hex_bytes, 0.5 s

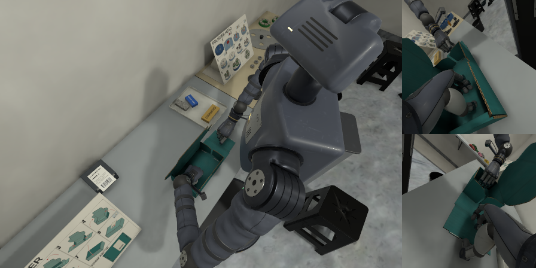R 202 1075 623, -9 99 -11, -58 -14 -80, 32, tips 16 14 108, 16 78 107, 6 44 74, -10 40 67, -21 39 60. L 36 1059 377, -6 100 5, -57 0 -82, 28, tips 15 -25 124, 21 -68 125, 4 -67 125, -13 -67 121, -28 -70 109. Base. Camera 1077, 5 85 52, 100 -6 0

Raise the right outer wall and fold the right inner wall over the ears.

7FD90C5B65F3804802B418098207F5800800800800800800800800800800800800800800800800800800B667F87ED8007F780E808800800800800800800800800800800800800
